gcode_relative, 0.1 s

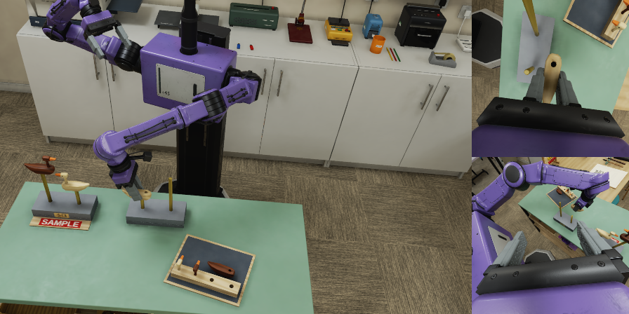R 312 -153 1283, 34 73 -59, 90 -44 -2, 94. L 580 51 947, -9 33 -94, 96 29 1, 26. Base. Camera 1422 572 2015, -72 -18 -67, -32 94 9

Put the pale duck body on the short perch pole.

T2 G91 G1 X-8.1 Y-2.3 Z-0.7 A0.0 B0.0 C0.2 S0.0
